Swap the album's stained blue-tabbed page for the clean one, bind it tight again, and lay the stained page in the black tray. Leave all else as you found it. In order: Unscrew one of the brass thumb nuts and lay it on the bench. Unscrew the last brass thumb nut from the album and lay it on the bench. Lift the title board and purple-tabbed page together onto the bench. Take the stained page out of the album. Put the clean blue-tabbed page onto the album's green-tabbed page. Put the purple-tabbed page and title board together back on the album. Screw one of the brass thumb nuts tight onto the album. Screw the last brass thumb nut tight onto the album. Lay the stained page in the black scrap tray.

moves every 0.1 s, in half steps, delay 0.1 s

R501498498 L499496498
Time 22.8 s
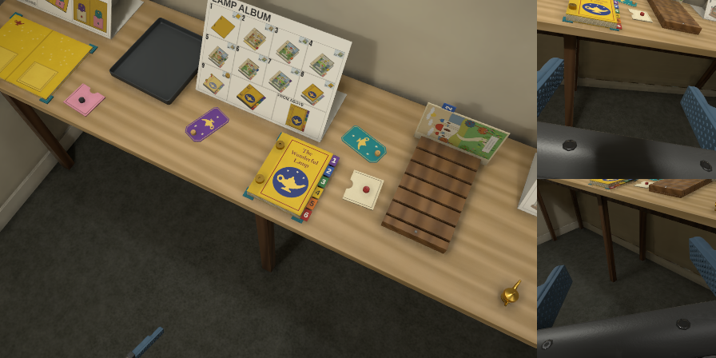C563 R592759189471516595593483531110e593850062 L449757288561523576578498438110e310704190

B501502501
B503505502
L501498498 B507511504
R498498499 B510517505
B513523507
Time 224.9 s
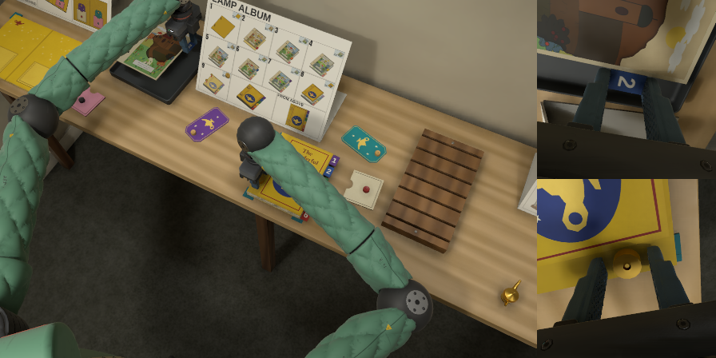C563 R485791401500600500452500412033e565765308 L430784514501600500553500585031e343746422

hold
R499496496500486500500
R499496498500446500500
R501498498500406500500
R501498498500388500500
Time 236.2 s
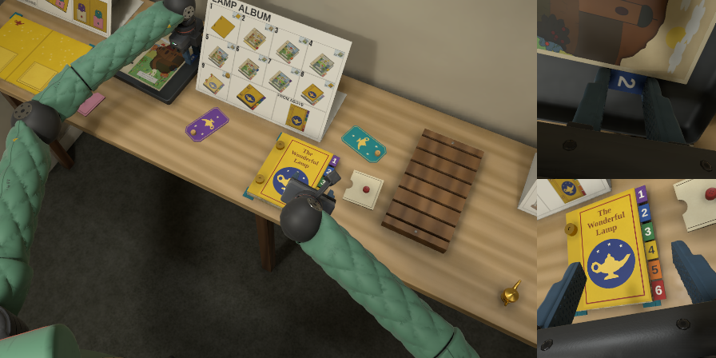C563 R522757379518565574593513467080e593740240 L430796513500600499553501585031e343752422

R516486486508484479500
hold
hold
hold
hold
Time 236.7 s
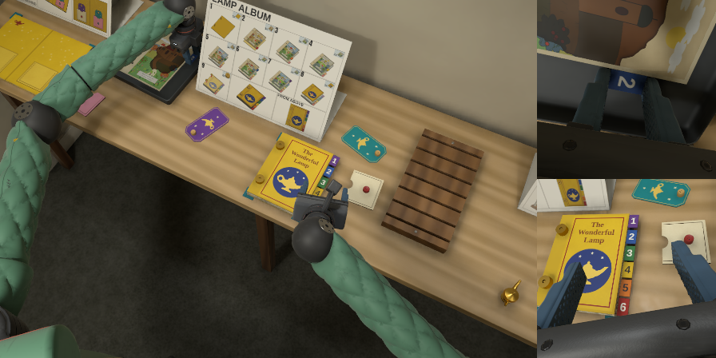C563 R525755377518558580598500478080e593740235 L430796513500600499553501585031e343752422

hold
R496498499 L495494496
hold
L494496498
hold
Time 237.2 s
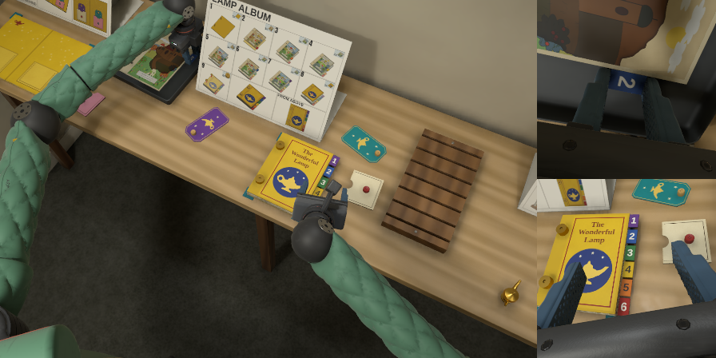C563 R525755377518558580597500478080e593740236 L430796513500600499553501585031e342752422

hold
L499496498500500500514
L499496498500500500507
hold
hold
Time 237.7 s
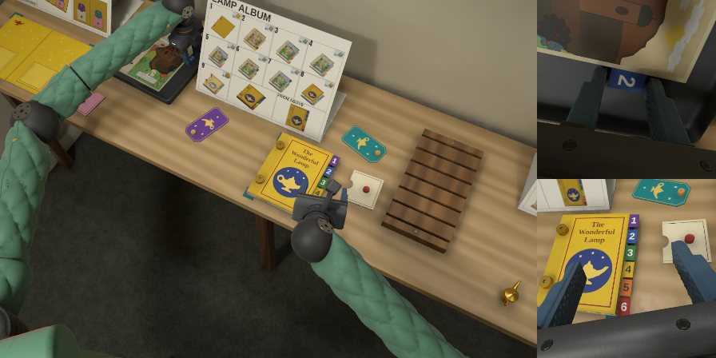C563 R525755377518558580597500478080e593740236 L430796513500600499553501585038e342752421

hold
L501482498
L499460498
L494428492500502500500
L485406481500504500500
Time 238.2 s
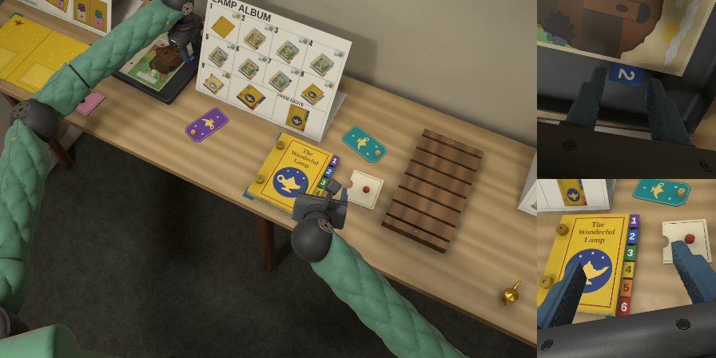C563 R525755377518558580598500478080e593740236 L429788513500600499553501585038e342748422

L468412460500506500500
L448432435500510500505
L436454419501518498500
R498496499 L436460417504526495506
L442462419513542489500
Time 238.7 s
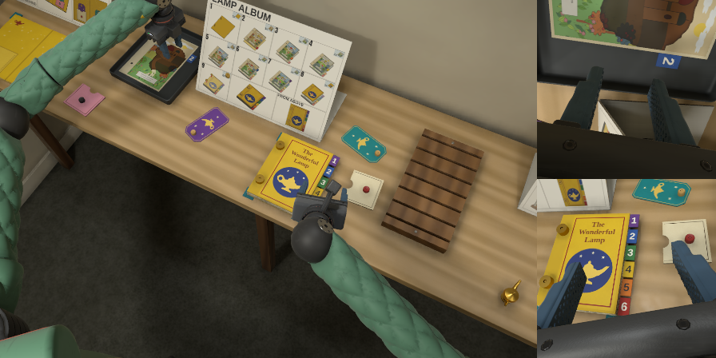C563 R525755377518558580598500478080e593740236 L417772497501600501564498577046e320744418

L448464421526560482507
L458466428535570481500
L468468439540574482507
L479474450545572488500
L484476456548570491507e414508452
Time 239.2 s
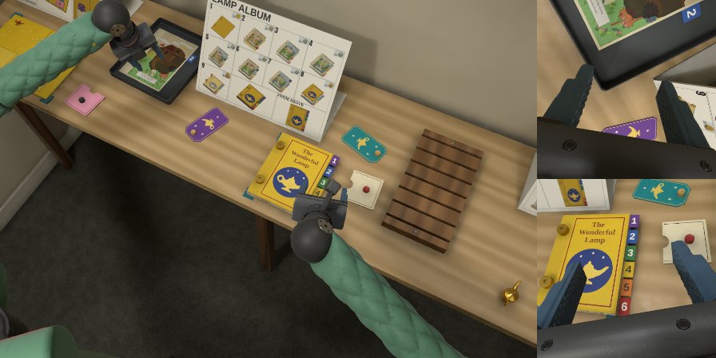C563 R525755377518558580598500478080e593740236 L407764480523594526593471524060e288747406

L485474458554568495500
L485474458557566498507
L485474458560562501500
L485472456563558504506
L484472456566554509500
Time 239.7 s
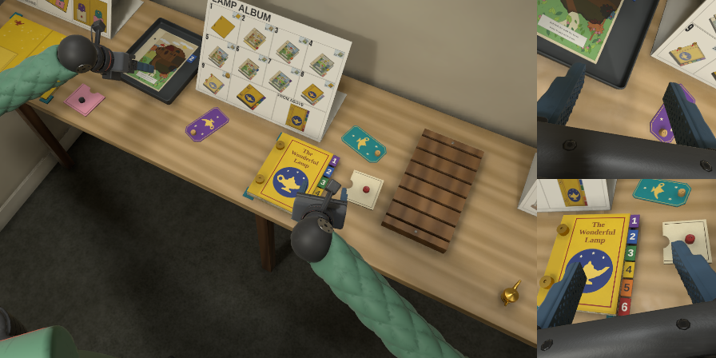C563 R525755377518558580598500478080e593740236 L402758470546573550586477455080e266748391

L485472458566548510500
R501498498 L490480470548532507500
hold
hold
L502498499
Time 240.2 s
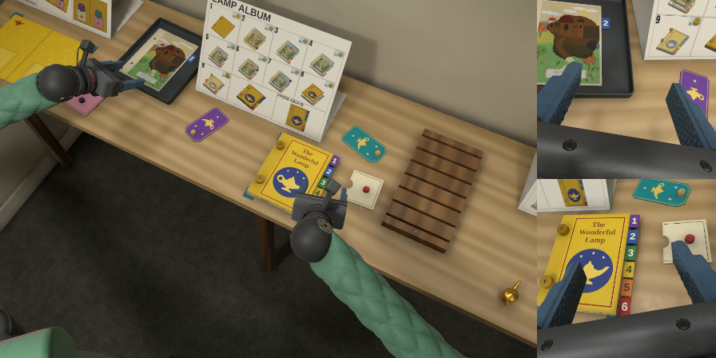C563 R525755377518558580597500478080e593740236 L400754465556557560573500432080e256748382

L501496498500500500500
hold
hold
hold
hold
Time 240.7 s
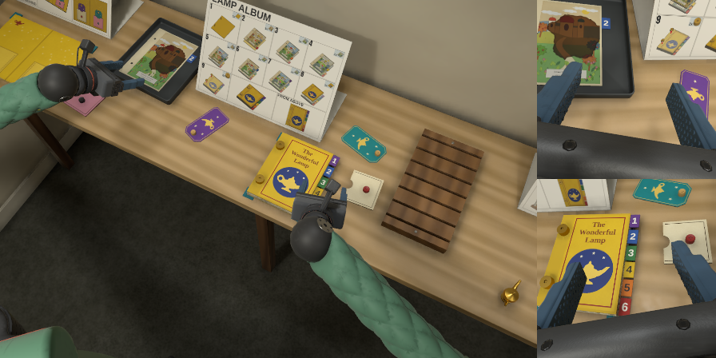C563 R525755377518558580598500478080e593740236 L400754465556557560573500432080e256748382

hold
hold
L501496496
hold
hold
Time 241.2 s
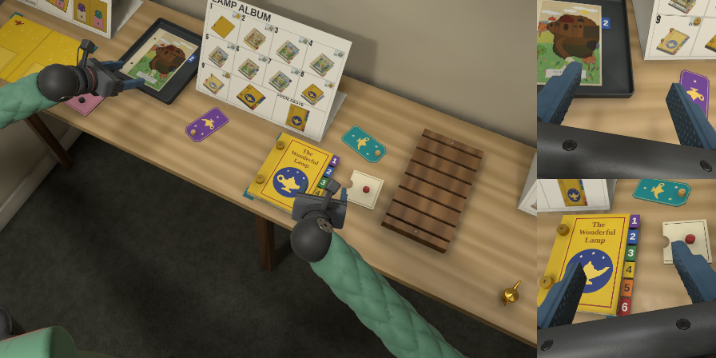C563 R525755377518558580597500478080e593740236 L400754465556557560573500432080e256748382

done
